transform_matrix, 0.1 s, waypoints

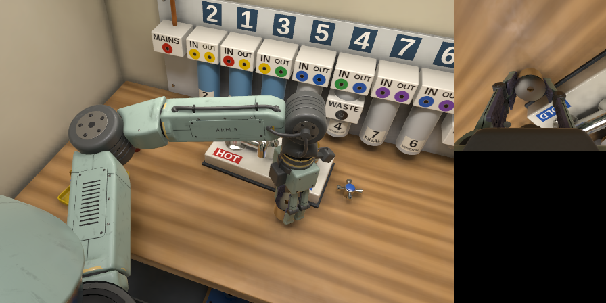R 638 -163 41, 0 0 -100, 73 69 0, 49. Camera 154 -195 689, 65 23 -72, 34 -94 1
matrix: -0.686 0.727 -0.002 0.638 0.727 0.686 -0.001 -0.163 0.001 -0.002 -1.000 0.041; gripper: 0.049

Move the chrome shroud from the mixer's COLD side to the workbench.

matrix: -0.686 0.728 -0.002 0.638 0.728 0.686 -0.003 -0.163 0.000 -0.004 -1.000 0.028; gripper: 0.040
